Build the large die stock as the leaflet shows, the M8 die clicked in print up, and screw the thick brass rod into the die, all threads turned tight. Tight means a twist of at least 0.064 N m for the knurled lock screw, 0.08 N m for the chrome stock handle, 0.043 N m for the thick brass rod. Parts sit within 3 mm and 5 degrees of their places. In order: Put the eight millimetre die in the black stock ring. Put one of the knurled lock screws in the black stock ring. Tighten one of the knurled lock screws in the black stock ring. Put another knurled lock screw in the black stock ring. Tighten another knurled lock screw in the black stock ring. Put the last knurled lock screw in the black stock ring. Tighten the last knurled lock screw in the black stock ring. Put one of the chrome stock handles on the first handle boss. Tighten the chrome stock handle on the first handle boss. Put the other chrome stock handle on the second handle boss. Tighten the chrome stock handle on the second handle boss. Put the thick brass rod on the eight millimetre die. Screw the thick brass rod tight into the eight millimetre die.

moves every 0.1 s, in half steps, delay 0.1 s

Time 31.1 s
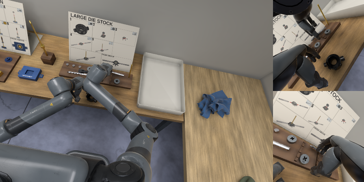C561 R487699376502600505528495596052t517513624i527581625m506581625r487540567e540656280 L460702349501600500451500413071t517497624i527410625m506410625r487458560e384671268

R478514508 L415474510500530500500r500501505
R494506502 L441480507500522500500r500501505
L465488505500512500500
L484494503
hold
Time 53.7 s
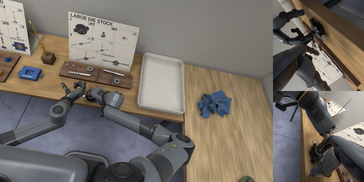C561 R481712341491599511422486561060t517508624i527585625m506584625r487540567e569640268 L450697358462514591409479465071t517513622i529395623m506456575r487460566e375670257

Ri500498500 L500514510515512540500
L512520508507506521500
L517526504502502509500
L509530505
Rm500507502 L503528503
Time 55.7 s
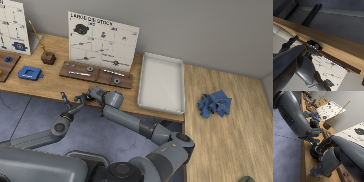C561 R480712341490599511422486561061t517508624i527583624m506589625r487540567e569639268 L453700343469492595416455469070t517513622i529397623m506456575r487460566e372669252

Ri500503501
Ri500503501m500494500
hold
Rm500496500
Ri500504500
Rm500497500
Rm500498500
hold
Ri500505500m500498500
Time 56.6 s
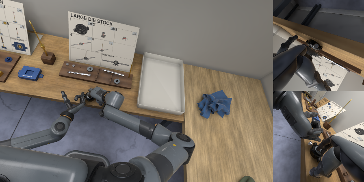C561 R480712340490599511422486561059t517508624i527584625m506583624r487540567e569639268 L453700343469492595416455469069t517513622i529399625m506456575r487460566e373669252

Rm500499500
hold
Rm500499501
hold
Rm500499501
hold
Rm500500501
hold
hold
Ri500505500
Rm500501501
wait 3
Rm500501502
hold
Rm500502502
Ri500502500
Ri500497500
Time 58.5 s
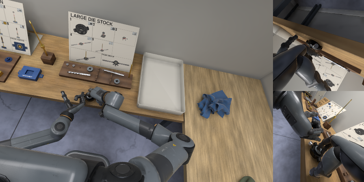C561 R480712341491599511422486561061t517508624i527589625m506583624r487540567e569639268 L453700343469492595416455469069t517513622i529399625m506456575r487460566e373669252

Ri500496500m500504503
hold
Ri500497500m500505503
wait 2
Ri500498500m500506503
Rm500507503 L501502504500498500500
Ri500497500 L503502500499484498500
L506502495499468498500
Rm500508502 L511502488498454501500
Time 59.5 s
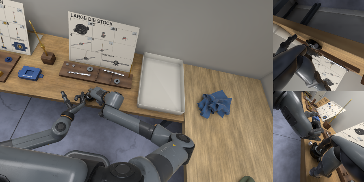C561 R480712341491599511422486561059t517508624i527585625m506583624r487540567e569640268 L453700343464493593418455465069t517513622i529399625m506456575r487460566e375670251

Rm500509502 L513502487498444501500
L511502488499440498500
L510502490499444498500
Rm500509502 L508502491497458500500
L501504502497474500500
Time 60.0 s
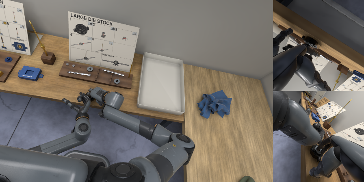C561 R480712340491599511422486561060t517508624i527586625m506584624r487540567e569640268 L453700338424494565444455430069t517513622i529399625m506456575r487460566e403675247

L476504530500488500500
L461508550500496500500
Ri500496500 L471522537
L490528516
L501520504
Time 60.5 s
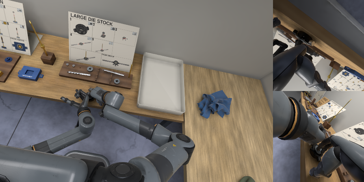C561 R480712341491599511422486561061t517508624i527585624m506586624r487540567e569639268 L448702343417494555453454424069t517513622i529399625m506456575r487460566e407675251

L509512498i501495498r500500501
L517512486i501493498
L528510474i501492497
Rm500507503 L534510466i501491497
L538512461i501491497
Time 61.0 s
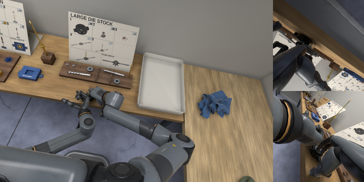C561 R480712341491599511422486561061t517508624i527585624m506586624r487540567e569640268 L450703341416495555453456424069t517513622i528399625m506456575r487460567e408675250

L536514462i501490496e511500501
Rm500505502 L532514466i501490496e505500512
L525514474i501489496r500500499e503500510
Rm500501501 L518512480e502500506
Ri500499501m500500501 L507498489i501488495e495502509
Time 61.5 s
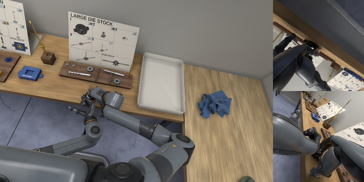C561 R480712341491599511422485561062t517508624i527584624m506590626r487540567e569640268 L459702332416494554453457423069t517513622i529398625m506456575r487460567e411675251

Rm500499501 L502488499
Rm500498501 L499488506i501491496
Ri500501500m500498500 L491494515i500499499
Rm500497500 L472500536i500504501
Rm500496500 L460506552500500500500i500504502
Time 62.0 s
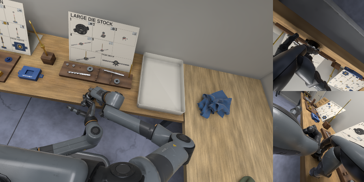C561 R480712341490599511422485561062t517508624i527583625m506590626r487540567e569640268 L459700332417494555453454424074t517513622i530390622m506456575r487460566e410675252

Rm500495500 L469520538
Ri500501500m500494500 L488528517i500499500
Rm500494500 L500520503
Ri500502500m500493499 L503516495
Ri500502500m500492499 L515514480i501496499
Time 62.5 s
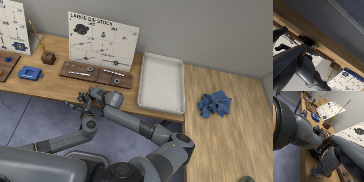C561 R480712341490599511422486561062t517508624i527583624m506589625r487540567e569640268 L453703339417494555453456424070t517513622i529398625m506456575r487460566e406675255

Ri500503500m500492499 L527514467
Ri500504501m500492500 L534514459i501494498
Rm500493500 L529510463i501492497
Ri500505501 L518498478i501490496
L506488495i501491497
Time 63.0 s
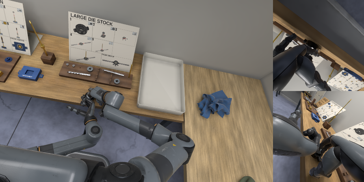C561 R480712341490599511422486561060t517508624i527583625m506586625r487540567e569639268 L459702331416494554453457423069t517513622i529398625m506456575r487460566e410675253

Rm500493500 L498486504i501492497
L489492515i500499499
Ri501506500 L471500537i500503501
Rm500493499 L461506550
L471520537i500502501
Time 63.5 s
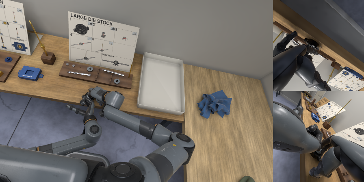C561 R480712341490599511422486561060t517508624i527584625m506586625r487540567e569639268 L457700334417494555453455424072t517513622i529393623m506456575r487460566e408676253

L488528517
L498520504
Ri501506500 L503516495
Rm500496500 L516516482i501496499
L529516466
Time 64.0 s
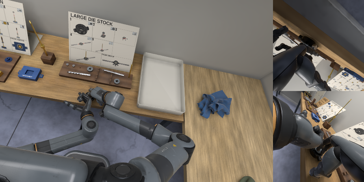C561 R480712341490599511422486561059t517508624i527584625m506583624r487540567e569639268 L453702338416495554453457423069t517513622i529398625m506456575r487460566e407675255

Rm500497501 L532514460i501494498
Ri501507501m500498501 L529510466
L516498479i501492497
Rm500498501 L505486493i501491497
L498486504i501493497
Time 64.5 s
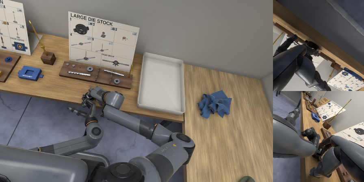C561 R480712341490599511422486561061t517508624i527589625m506583624r487540567e569640268 L459702331416494554453456423070t517513622i529397624m506456575r487460566e411675252

Ri500500499m500500502 L496494508i500499499
Ri500499499m500501502 L498498507i500503501
Ri500498499
Ri500496500m500502503 L500502503
Rm500503503
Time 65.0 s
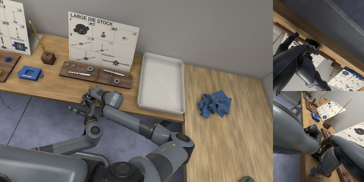C561 R480712341491599511422486561061t517508624i527589624m506582623r487540567e569640268 L459700331417494555453455424072t517513622i529394623m506456575r487460566e410675252

Ri500497500
Ri500497500m500504503
hold
Ri500497500m500505503
Rm500506503
L503502503
Rm500507503
hold
Ri500498501m500507503
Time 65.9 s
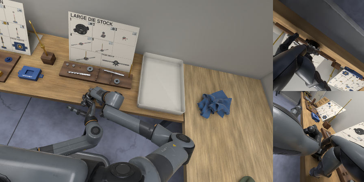C561 R480712341491599511422486561059t517508624i527585624m506583624r487540567e569640268 L459700331417494555453455424071t517513622i529394623m506456575r487460566e410675252

Rm500508503
hold
Ri500499500
Rm500509502
hold
hold
Rm500510502
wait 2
Rm500510502
hold
Rm500511502
Ri500498500
R503522500i500498499 L497500503499500498500t499490502i499508502
R503514500 L491490495499496493500t500485502i499514502
R501504502 L483484486502492483500t500482501i499516501
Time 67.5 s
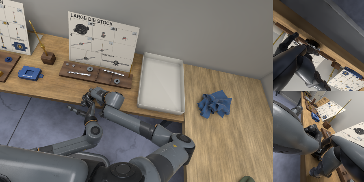C561 R481712340491599511422486561060t517508624i527585624m506585625r487540567e569640267 L459699331416495555453455424065t517509623i529398625m506456575r487460566e410675252

R500492503m500510501 L478488479505484465500t500487500i499512500
R498484501i500501500 L478498477508476450500t500488500i499510500
R498476501i500502501m500496499 L478504474510472443500t500487500i499511500
R502478499m500492499 L480504472509472441500t500484500i499511500
R502486499m500491499 L478504474509472441500i499511500
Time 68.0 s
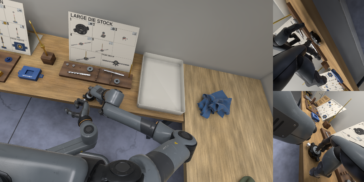C561 R481708341493599509422489562064t517508624i527585625m506592626r487540567e570637269 L453699324412529538455479413032t517486624i527419625m506456575r487460566e407675243

L478504477509472441500i499512500
L480506482510472443500t500495500i500506500e472496476
L483506488510472443500t500499500i500505500e461498493
L486506496509472441500t500498500e454498507
L490506500509472441500t500497499i499508498m500500499e448498519
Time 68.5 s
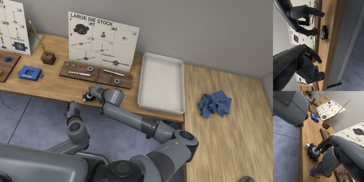C561 R481707341493599509422489562061t517508624i527585625m506585625r487540567e571636269 L448702319434572521477507403016t517476624i525431625m506456575r487460566e401674235

L497506505509472441500t500499500i500501500m500500501e456498513
L502506512509474441500m500500501
L504508517509472441500m500500501
L509508524509472441500i500499500e493494479
L514510530510472443500m500500499e489496493
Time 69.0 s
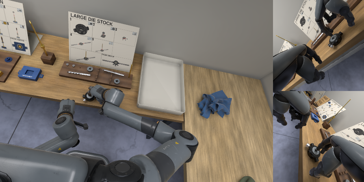C561 R481707341493599509422489562061t517508624i527585625m506585625r487540567e571636269 L450705322479596516512519402014t517475623i525433625m506456576r487460566e392673234

L516512536510472443500e495498494
L519512539510472440500
L522512539510474440500e501500494
L521514537510474443500e491500508
L519514536510474446500e495500507
